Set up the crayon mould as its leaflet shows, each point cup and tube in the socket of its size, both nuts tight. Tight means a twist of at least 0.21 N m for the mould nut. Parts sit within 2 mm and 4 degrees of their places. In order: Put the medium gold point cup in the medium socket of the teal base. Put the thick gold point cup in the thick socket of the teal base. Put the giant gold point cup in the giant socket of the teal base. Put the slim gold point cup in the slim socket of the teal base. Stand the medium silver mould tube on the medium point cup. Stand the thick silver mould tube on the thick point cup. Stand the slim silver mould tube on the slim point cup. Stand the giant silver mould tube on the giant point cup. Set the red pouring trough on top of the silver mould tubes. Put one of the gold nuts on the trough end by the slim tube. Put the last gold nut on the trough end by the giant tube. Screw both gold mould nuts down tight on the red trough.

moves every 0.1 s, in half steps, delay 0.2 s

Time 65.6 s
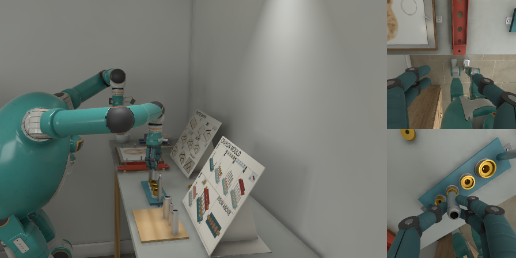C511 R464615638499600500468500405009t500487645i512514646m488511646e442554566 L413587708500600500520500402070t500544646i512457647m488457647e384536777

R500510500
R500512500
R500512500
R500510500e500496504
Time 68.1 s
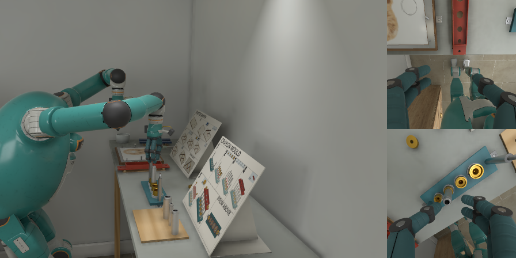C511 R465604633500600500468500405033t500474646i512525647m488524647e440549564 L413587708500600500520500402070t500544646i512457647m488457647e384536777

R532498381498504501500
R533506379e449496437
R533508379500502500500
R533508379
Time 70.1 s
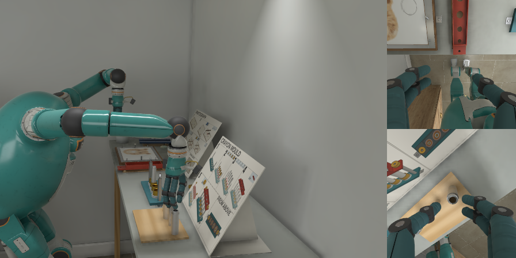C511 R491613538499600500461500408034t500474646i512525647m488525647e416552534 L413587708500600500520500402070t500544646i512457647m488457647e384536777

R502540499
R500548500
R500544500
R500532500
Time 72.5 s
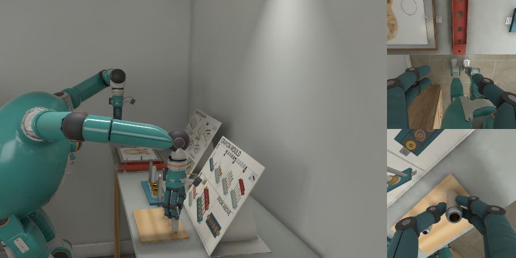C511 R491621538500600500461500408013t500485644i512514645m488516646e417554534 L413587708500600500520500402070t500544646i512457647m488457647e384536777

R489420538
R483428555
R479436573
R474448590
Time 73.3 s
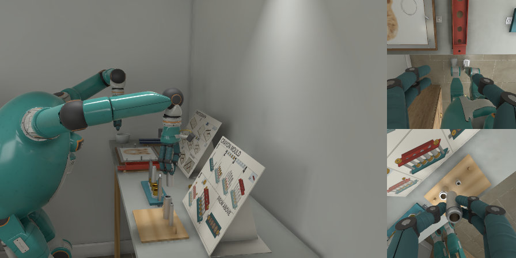C511 R485592562500600499460500408013t500485644i512514645m488516646e416546535 L413587708500600500520500402070t500544646i512457647m488457647e384536777

R467496621
R467504621
R468510619e538498540
R469522613e539496545
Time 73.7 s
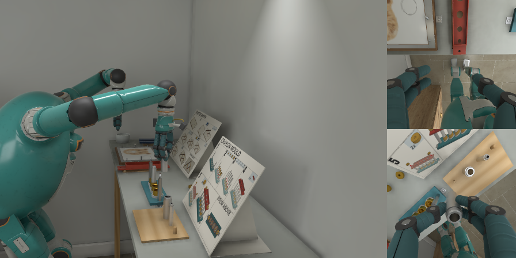C511 R478589588500600499460499408013t500485644i512514645m488516646e421544541 L413587708500600500520500402070t500544646i512457647m488457647e384536777

R470534606e540504547
R475546591
R481556572
R487568551
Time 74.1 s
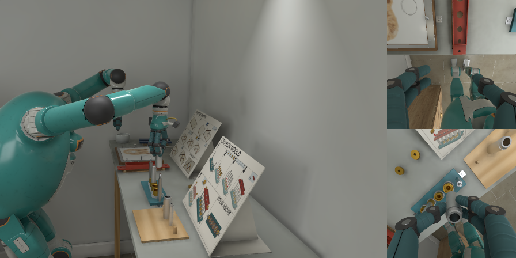C511 R471594613500600499460499408013t500485644i512514645m488516646e430544551 L413587708500600500520500402070t500544646i512457647m488457647e384536777

R491576537
R496564521
R498546508
R498524501
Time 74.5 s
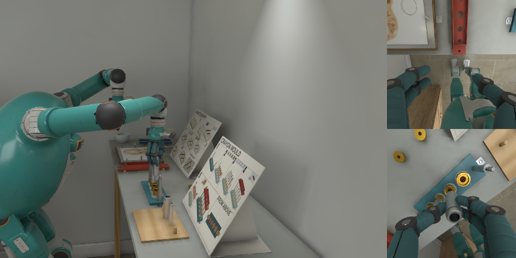C511 R467608626499600499460499408013t500485644i512514645m488516646e437550557 L413587708500600500520500402070t500544646i512457647m488457647e384536777

hold
hold
hold
R504502503497500504500
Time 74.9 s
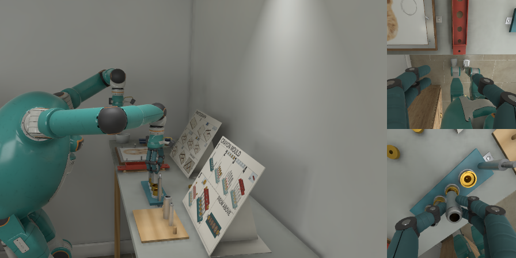C511 R467615627500600500460500408013t500485644i512514645m488516646e437553558 L413587708500600500520500402070t500544646i512457647m488457647e384536777

R506502503492500507500
hold
Rt500524488m500477489
hold
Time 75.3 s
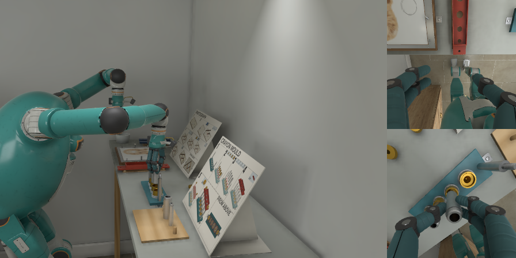C511 R468615627497600497460496408013t500485644i512514645m488516646e439554560 L413587708500600500520500402070t500544646i512457647m488457647e384536777

hold
R500500500
R500502500
R499506498
R499508498
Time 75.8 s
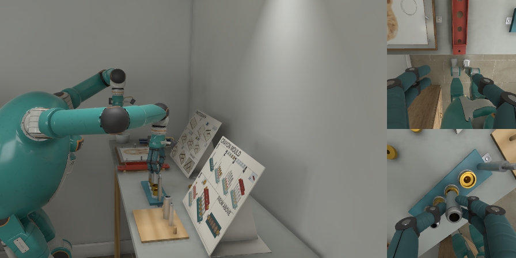C511 R468615627497600496460495408013t500485644i512514645m488516646e439553560 L413587708500600500520500402070t500544646i512457647m488457647e384536777

R499510498
R500512500
R500512500
R500510500
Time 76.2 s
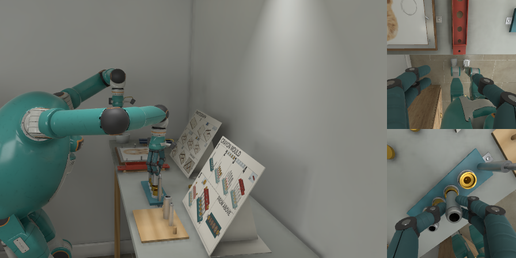C511 R467617627497600496460495408013t500485644i512514645m488516646e439554560 L413587708500600500520500402070t500544646i512457647m488457647e384536777

R500510500
R500510500
R500510500
hold
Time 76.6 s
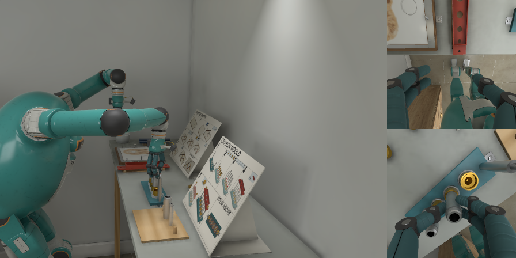C511 R467619627497600496460495408013t500485644i512514645m488516646e439555560 L413587708500600500520500402070t500544646i512457647m488457647e384536777

hold
R500502500t500518492i500486494m500482493
R500500500t500506498i500495498m500494498
Rt500499500i500501500m500501500
R500498500t500498500i500502500m500502500
Rt500497500i500503500m500503500
R500494500t500497500i500504500m500503500
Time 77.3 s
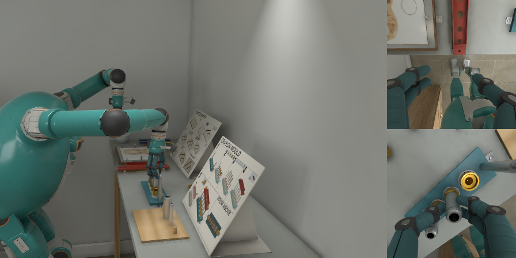C511 R467620627497600496460495408016t500484644i512515646m488517646e439556560 L413587708500600500520500402070t500544646i512457647m488457647e384536777

R500480500t500493500i500508500m500506500
R500462500t500494501i500507501
R501446497500502500500t500495501
R501438490500504500500t500502501i500497501m500497501e492466498
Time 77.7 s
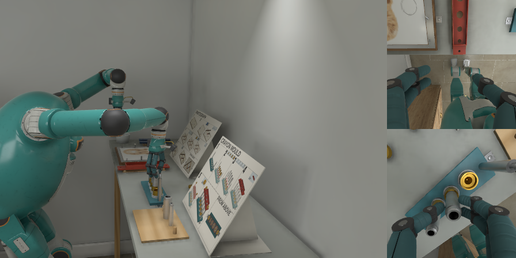C511 R467618627497600496460495408025t500479644i512520646m488521646e439555560 L413587708500600500520500402070t500544646i512457647m488457647e384536777

R509440467500508500500t500506498i500495499m500495499
R516450438500512500500t500503500i500497500m500498500
R523470409502516499500t500507498i500495498m500495498
R530486389502518499500t500514495i500489496m500489496
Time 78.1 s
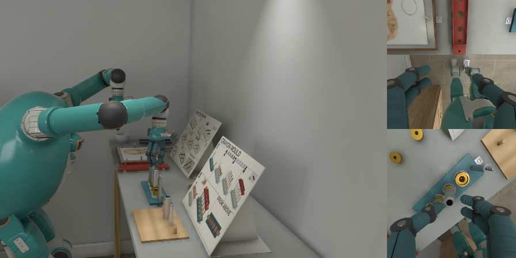C511 R468605624497600496457495410027t500478645i512522647m488522647e437549558 L413587708500600500520500402070t500544646i512457647m488457647e384536777

R532500381502518499500t500502500i500498500m500498500
R533508379501518497500t500494503i500504502m500503502
R533512379499518498500
R533514379499518498500
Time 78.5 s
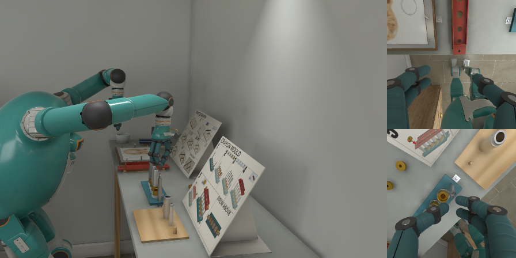C511 R474601601497600498446497416009t500488642i512514644m488514644e427548545 L413587708500600500520500402070t500544646i512457647m488457647e384536777

R533514379501518497500t500498500
R532514381501518497500e471498477
R529520392501518497500m500501500e480500484
R525528409499516498500e488502491
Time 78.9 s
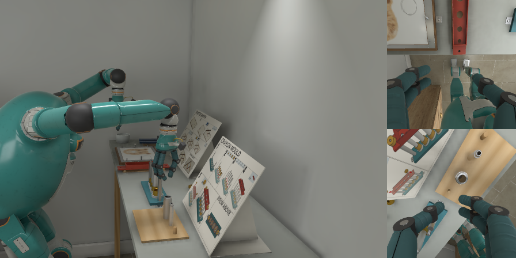C511 R482604574498600499435498424023t500479646i512520647m488519646e418549536 L413587708500600500520500402070t500544646i512457647m488457647e384536777

R516534438499512498500e494506494
R509532470
R503522489500502500500
hold
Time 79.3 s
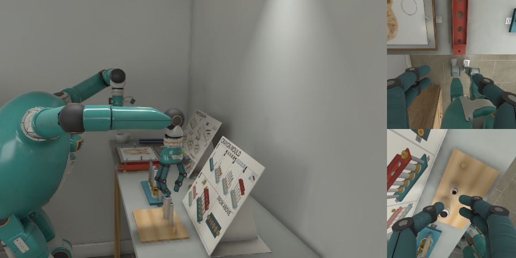C511 R487610554499600500426500433024t500479645i512520647m488520646e415549534 L413587708500600500520500402070t500544646i512457647m488457647e384536777

hold
hold
R500512500
R501526497
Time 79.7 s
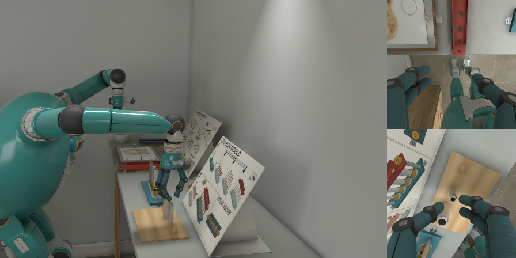C511 R487613553499600500426500433024t500479645i512520647m488520646e415550534 L413587708500600500520500402070t500544646i512457647m488457647e384536777

R501542497
R502550499
R500544500
R500532500
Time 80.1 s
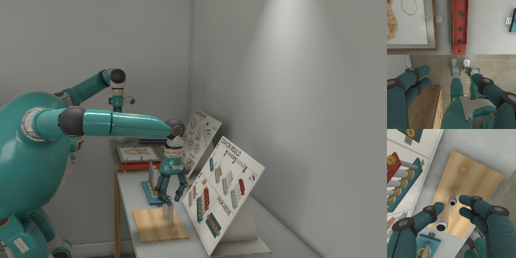C511 R487618553499600500426500433024t500479645i512520647m488520646e415551534 L413587708500600500520500402070t500544646i512457647m488457647e384536777

R500516500
hold
R500500500
Rt500505500i500495500m500495500
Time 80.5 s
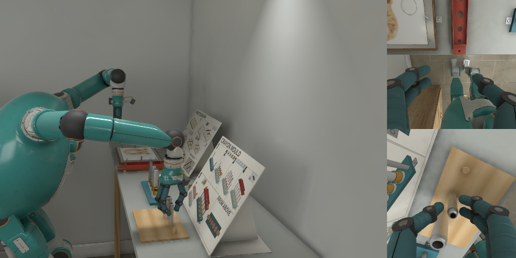C511 R487625553499600500426500433024t500479645i512520647m488520646e416554534 L413587708500600500520500402070t500544646i512457647m488457647e384536777

hold
Rt500505500i500495500m500495500
Rt500505500i500495500m500495500
Rt500505500i500495500m500495500
Rt500505500i500495500m500495500
